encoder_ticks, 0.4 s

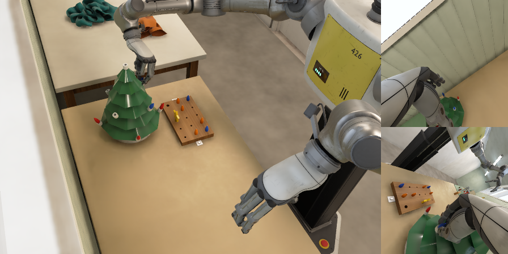R joints 27 63 -14 85 114 -92 -109, 575 -437 171, 30 27 -91, -45 89 11, 5, tips 17 40 134, 26 62 136, 7 60 135, -11 45 63. L joints 77 87 -52 113 -98 77 -133, 563 299 442, 0 0 -100, -100 0 0, 104, tips 9 10 133, 25 -112 135, 6 -113 135, -11 -113 131. Torso joints 801. Base. Camera 875 543 1059, -31 -59 -75, -91 41 6
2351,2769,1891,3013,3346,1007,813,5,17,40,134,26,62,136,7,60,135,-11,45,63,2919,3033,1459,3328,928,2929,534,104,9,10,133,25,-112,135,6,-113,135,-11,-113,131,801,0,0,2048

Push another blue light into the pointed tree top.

2353,2768,1890,3011,3347,1007,821,8,17,38,135,26,63,136,7,62,135,-11,45,63,2919,3033,1459,3328,928,2929,534,104,9,10,133,25,-112,135,7,-113,135,-11,-113,131,801,0,0,2048
